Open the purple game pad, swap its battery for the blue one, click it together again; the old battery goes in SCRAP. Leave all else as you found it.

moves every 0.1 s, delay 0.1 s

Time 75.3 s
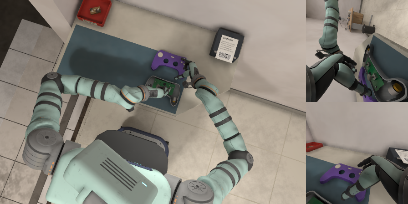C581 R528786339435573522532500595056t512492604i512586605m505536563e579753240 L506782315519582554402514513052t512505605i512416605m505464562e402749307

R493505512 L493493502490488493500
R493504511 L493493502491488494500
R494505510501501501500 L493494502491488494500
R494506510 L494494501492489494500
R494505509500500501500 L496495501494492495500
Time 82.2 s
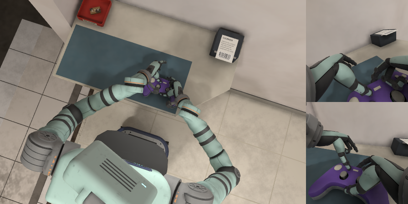C581 R513793318434571523534501594041t514503604i513574605m505538553e572765222 L510788333548588501475515404053t515505605i512416605m505464562e416771283

R499501500 L499511499500499500500
L500513499t496500500
R500501500 L501514499t494500500
L501515499t492501499
L502515499t490501499
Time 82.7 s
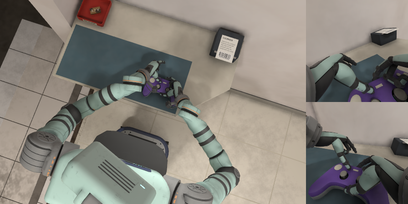C581 R513793318434571523533500594041t514503604i513574605m505538553e572765222 L508789334548588498475512404052t520504605i512416605m505464562e415771283

L503513498t487501499
R499500500 L506505498t485501499
R499499501 L508496497t484501499
R499498501 L504486498t485501498e503500500
R499497500 L497477499
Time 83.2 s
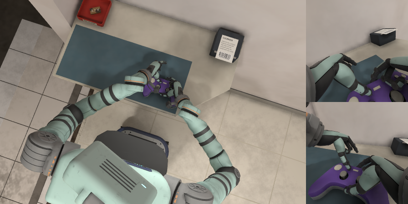C581 R513793318434571523534501594041t514503604i513574605m505538553e572765222 L511786333547588500475513404052t507505604i512416605m505464562e417771283

R499496500 L487476501t502500500
R498494499 L479482501t507500501
R498492499 L479487501t508500501
R499493499 L484490501
L491494501t503500500
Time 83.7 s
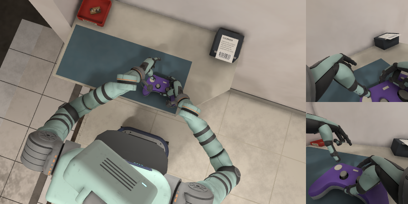C581 R513791318434571523534501594041t514503604i513574605m505538553e572765222 L502778334548588502476515404053t511505604i512416605m505464562e412771283

R500497499
L499499499
hold
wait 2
R499500499
R499501499
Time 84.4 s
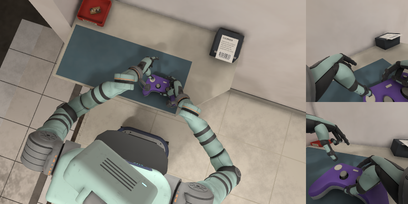C581 R513791318433571523534501594041t514503604i513574605m505538553e572765222 L501778334548588502476515404053t512505604i512416605m505464562e411771283

R500502499t502536494
R500503499501500499500
R500503499
R499501499
hold
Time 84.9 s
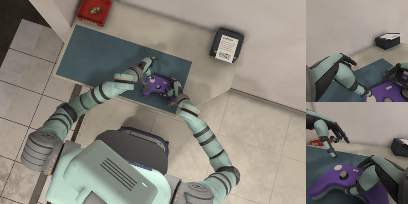C581 R513793318434571524534500594041t513503604i513574605m505538553e571766222 L501778334548588502476515404053t512505604i512416605m505464562e411771283

hold
R500499499t502528497i502474497 L497497498499501499500t500502500i500498500
Rt500510500i500491500 L494496496498501497500t500505499i500495498
Rt500499500i500501500 L489495493497501495500
R499499499t500499500i500501500 L485493491496502494500
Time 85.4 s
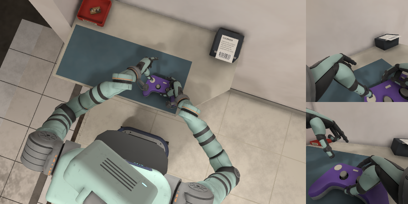C581 R513793318434571524534500594043t513501604i513575605m505538553e571766222 L499776333551586499475514404058t512509603i512413604m505464562e408771282

Rt500498500i500502500 L484492489495503493500
R499498499t500498500i500502500 L483492489495502493500
R499494499t500495500i500505500m500500501 L483492489495502493500
R500489499t500492500i500510500m500499505 L483492489494503493500
R504481496t500490499i500511499m500498506 L483492489494503492500e475495494
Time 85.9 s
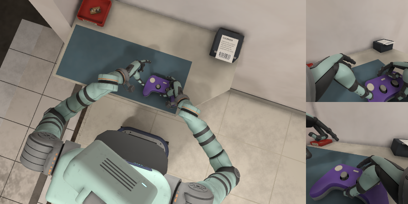C581 R513791318434571524534500594052t513496604i513582605m505537554e572765222 L490772327562578488472507404060t512510603i512411603m505464562e396771278

R508475492501500501500m500499506 L482492489495502492500
R517474485501500503500t500497499m500500505e523483488 L482493488495502493500
R525474478501500504500 L483493489494503493500
R531474474501500505500m500500503 L485492489494503493500
R533475472502499505500 L486493490495502494500
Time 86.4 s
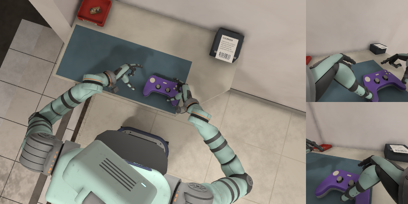C581 R523777309430567525534500594061t513489603i513588604m505536561e584755213 L481768321571566477469502405060t512510603i512411603m505464562e383768273

R533476473502499505500 L489494492497502495500
R530478475501500504500 L493496495498501496500
R522483481501500503500 L496498497
R514488488501500503500
R507493494
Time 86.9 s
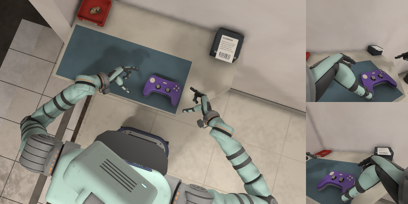C581 R537767298426562526534500594061t513489603i513588604m505536563e596737199 L478767318575561474467500406060t512510603i512411603m505464562e379767270

hold
hold
hold
hold
hold
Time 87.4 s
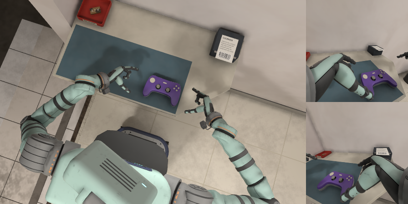C581 R538767297426561526534500594061t513489603i513588604m505536563e596736198 L478767318575561474467500406060t512510603i512411603m505464562e379767270

hold
hold
hold
hold
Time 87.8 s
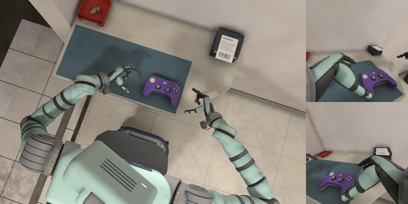C581 R538767297426561526534500594061t513489603i513588604m505536563e596736198 L478767318575561474467500406060t512510603i512411603m505464562e379767270

hold
hold
hold
hold
hold
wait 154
done
